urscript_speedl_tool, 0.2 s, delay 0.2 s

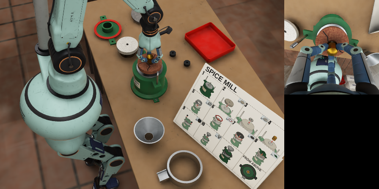R 33 1091 962, 0 100 0, 1 0 -100, 20, tips 0 -18 146, 17 12 146, -14 6 146. Base. Camera 1275, 0 82 58, 100 0 0

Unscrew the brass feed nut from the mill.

speedl(in_tool([-0.002, 0.004, 0.000, 0.00, 0.00, -2.00]), a=5)
rq_move(246)
set_thumb([0.000, 0.000, 0.000])
set_index([0.000, 0.000, 0.000])
set_middle([0.006, 0.001, -0.003])
set_base([0.000, 0.000, 0.00])
